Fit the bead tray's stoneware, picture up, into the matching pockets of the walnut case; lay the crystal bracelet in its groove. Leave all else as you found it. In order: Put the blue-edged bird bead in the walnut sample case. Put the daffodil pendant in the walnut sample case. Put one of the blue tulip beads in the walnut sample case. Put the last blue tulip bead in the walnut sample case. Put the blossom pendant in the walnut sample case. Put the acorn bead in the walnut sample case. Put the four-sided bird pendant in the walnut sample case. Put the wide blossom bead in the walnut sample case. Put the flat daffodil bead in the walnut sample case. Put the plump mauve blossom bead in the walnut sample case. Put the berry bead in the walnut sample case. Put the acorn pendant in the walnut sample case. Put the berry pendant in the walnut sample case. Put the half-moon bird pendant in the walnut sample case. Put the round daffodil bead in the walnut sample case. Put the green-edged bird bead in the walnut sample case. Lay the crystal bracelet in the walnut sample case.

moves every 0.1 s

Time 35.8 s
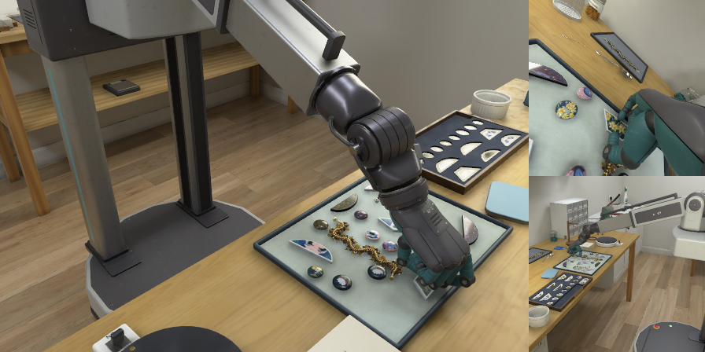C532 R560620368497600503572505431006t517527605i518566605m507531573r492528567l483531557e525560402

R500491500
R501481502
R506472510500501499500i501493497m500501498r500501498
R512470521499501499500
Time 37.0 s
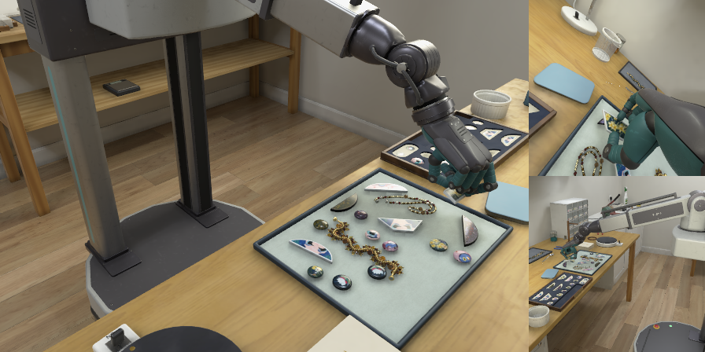C532 R581607408499600500570500429006t517528605i518566605m507532570r492529565l483531557e539549437

R524500544500500498500
R524500544500501499500
R524501543500501499500
R524502543499501499500
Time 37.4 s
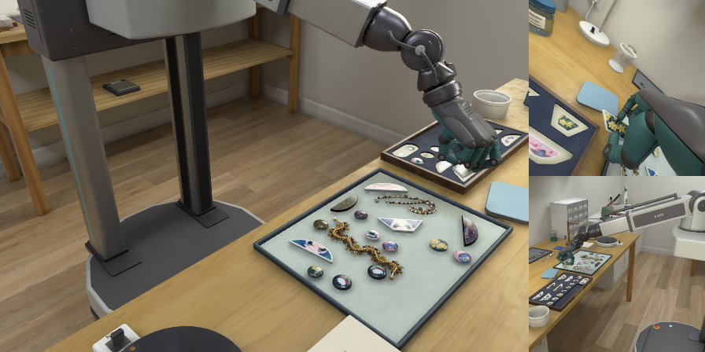C532 R592607427501600499569498428006t517528605i518566605m507532570r492529565l483531557e547549454

R523505542
R521509538500500499500
R514517526
R507520513500500499500
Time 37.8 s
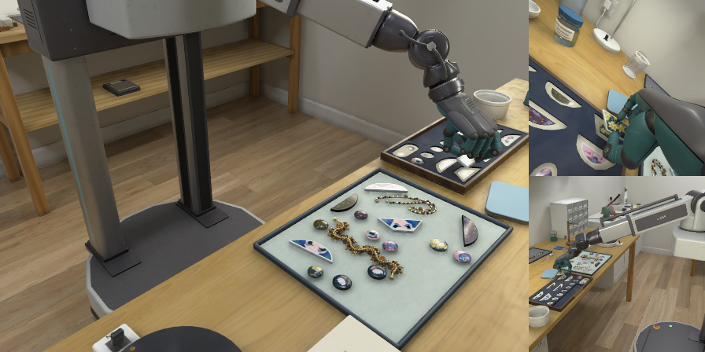C532 R599613441502600498569497428006t517528605i518566605m507532570r492529565l483531557e554553468

R503515504
R501507500
hold
R499501499
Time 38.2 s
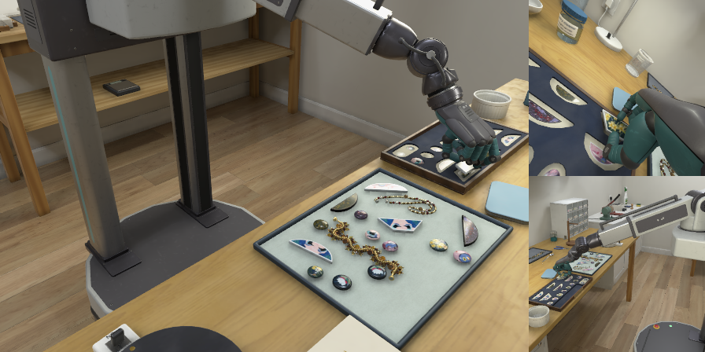C532 R600616442503600498569496428006t517528605i518566605m507532570r492529565l483531557e555557469

hold
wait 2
R500501498500501500500
R500503497
R500504497500501500500
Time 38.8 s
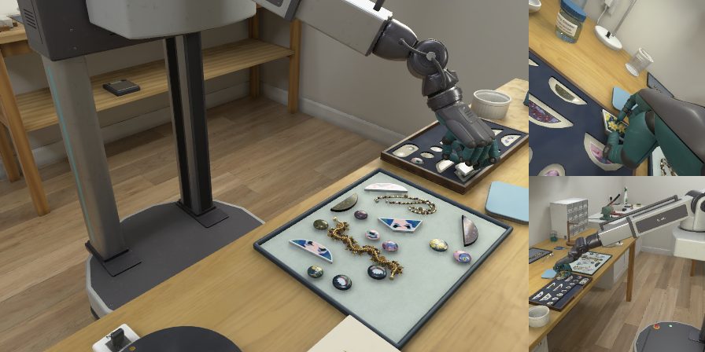C532 R600617441503600497568496427006t517528605i518566605m507532570r492529565l483531557e555558469

R500505498
R500505499
R500504499
hold
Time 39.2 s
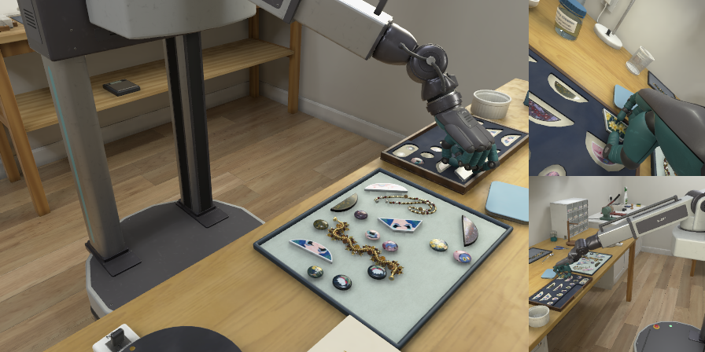C532 R600618441503600497568496427006t517528604i518566605m507532570r492529565l483531557e556560468

R500500499
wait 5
Rt500504499i501494497
Rt500502500i500498499r500500499
Rt500499500i500501500r500500499
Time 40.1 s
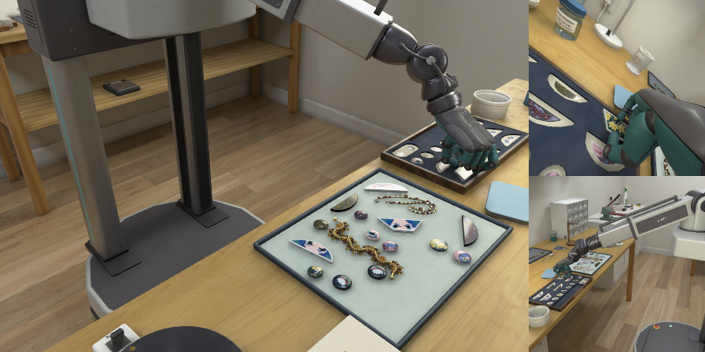C532 R600618441503600497568496427006t517528605i518566605m507532570r492529565l483531557e556559468

Rr499500500
Rt500498500r499500500
Ri500502500r500500499
Rt500497500i500502500r500500499
hold
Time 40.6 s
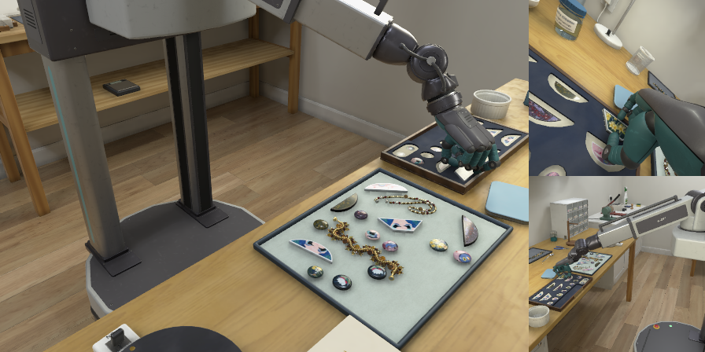C532 R600618441502600497568496427009t517526604i518568605m507532570r492529565l483531557e556559468

Rt500498500
R500500498
R501500498i500502500
R501500498i499502501
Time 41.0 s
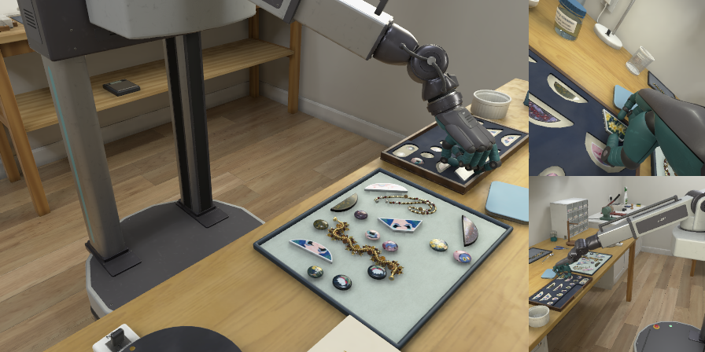C532 R600618441503600497568496427011t517524604i518568605m507532570r492529565l483531557e556559468

Rt500501500
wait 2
R499490498t499499500i499504501
R497479495500501500500
R488474485501502500500t500499500i500502500m500501506r500500503l500500502
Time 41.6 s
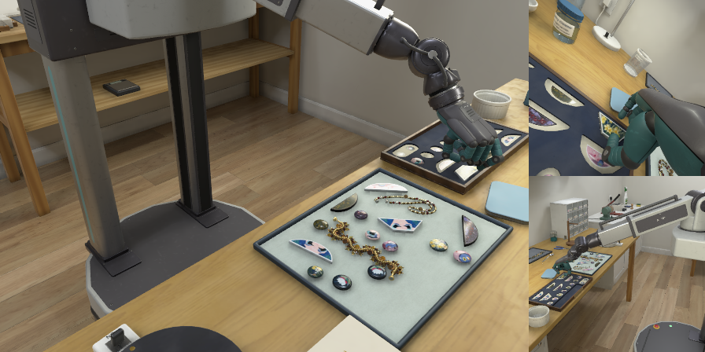C532 R600614440503600497567496426012t517525604i517571606m507532570r492529565l483531557e555556468

R478476474501503501500i500499500m500501511l500500508
R471485465501504501500m500503513r500502509l500499508
R467494460501504501500m500503510l500500506
R465499458501504501500m500501503r500501505
